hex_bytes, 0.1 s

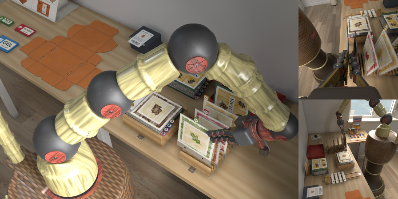R 140 1070 772, -62 67 41, 62 10 78, 1. Base. Camera 2075, -6 75 66, 100 8 0

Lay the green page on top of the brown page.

90C7FB77E7FD89A7F4FFC800800800
